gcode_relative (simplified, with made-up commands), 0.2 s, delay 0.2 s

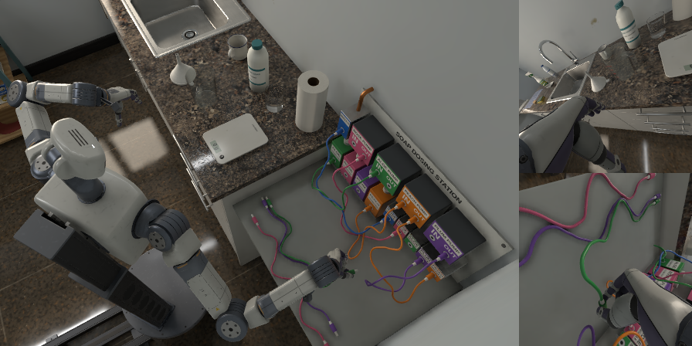R 266 -738 98, 24 -73 -64, 53 65 -54, 2, tips 15 35 124, 15 59 126, 7 45 63, -10 43 56, -22 41 51. L 402 199 272, 0 0 -100, -100 0 0, 96, tips 15 12 123, 21 -106 124, 4 -106 125, -13 -107 122, -28 -104 102. Base. Camera -152 -688 1375, 42 26 -87, 47 -88 -4

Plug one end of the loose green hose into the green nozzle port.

T1 G91 G1 X29.4 Y-25.7 Z2.7 A-1.3 B-0.4 C1.7 S0.0
T1 M100 (thumb) -0.9 3.5 -1.2
T1 M100 (index) 1.0 -4.5 -2.0
